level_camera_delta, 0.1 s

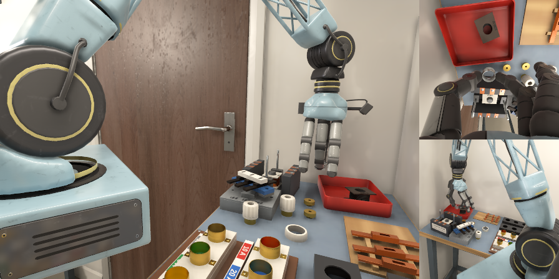R 299 155 603, -1 100 -2, -49 -2 -87, 26, tips 0 -26 176, 30 101 173, 0 23 178, -30 100 173. Camera 264, 0 17 99, 100 0 0

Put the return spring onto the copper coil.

R456487520500464500485t500505499i500500500m500492498r500500500
